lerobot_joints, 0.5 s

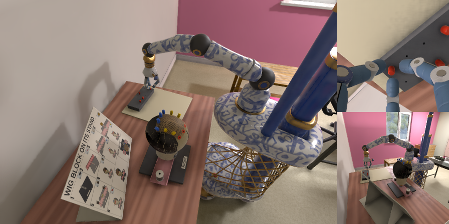R joints -23 62 -28 60 29 64 -35, 659 104 81, -1 2 -100, 87 50 0, 22, tips 0 -19 146, 16 9 146, -17 10 146. Torso joints 518. Base. Camera 48 861 823, 37 -60 -71, -84 -54 2
{"j1.pos": -22.8, "j2.pos": 62.3, "j3.pos": -28.3, "j4.pos": 59.8, "j5.pos": 29.0, "j6.pos": 64.3, "j7.pos": -34.7, "grip.pos": 15, "thumb_x.pos": 0.0, "thumb_y.pos": -18.9, "thumb_z.pos": 146.0, "index_x.pos": 15.9, "index_y.pos": 9.4, "index_z.pos": 146.2, "middle_x.pos": -16.8, "middle_y.pos": 9.6, "middle_z.pos": 146.2, "t1.pos": 517.6, "forward.pos": 0.0, "left.pos": 0.0, "turn_left.pos": 0.0}

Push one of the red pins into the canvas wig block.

{"j1.pos": -20.4, "j2.pos": 67.7, "j3.pos": -27.8, "j4.pos": 53.5, "j5.pos": 28.7, "j6.pos": 64.7, "j7.pos": -34.0, "grip.pos": 16, "thumb_x.pos": 0.0, "thumb_y.pos": -18.9, "thumb_z.pos": 146.1, "index_x.pos": 16.2, "index_y.pos": 9.5, "index_z.pos": 146.4, "middle_x.pos": -17.2, "middle_y.pos": 9.5, "middle_z.pos": 145.8, "t1.pos": 517.7, "forward.pos": 0.0, "left.pos": 0.1, "turn_left.pos": 0.0}
